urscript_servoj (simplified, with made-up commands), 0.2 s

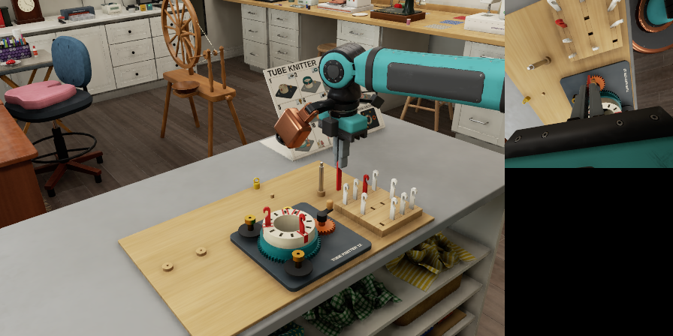R joints -12 -9 101 -1 88 -72, 553 100 179, 0 -1 -100, -99 12 0, 4. Camera -83 839 674, 71 -54 -46, -62 -78 -5
servoj([-0.2046, -0.1588, 1.7567, -0.0088, 1.5424, -1.2484])
rq_move(246)

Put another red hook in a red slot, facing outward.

servoj([-0.3278, -0.0884, 1.6967, 0.0003, 1.5296, -1.7046])
rq_move(255)
